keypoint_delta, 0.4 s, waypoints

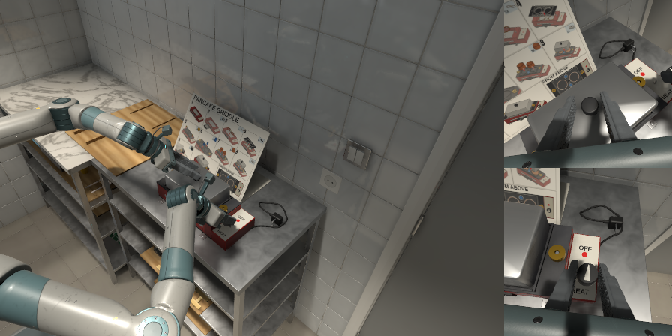R -35 862 761, 44 77 47, 73 0 -68, 33. L -158 807 921, 67 71 21, 30 0 -95, 41. Base. Camera 981, 3 65 76, 100 -5 0

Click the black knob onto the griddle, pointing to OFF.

R509528518522498481476499525 L443466544500499499500499499 B500500500
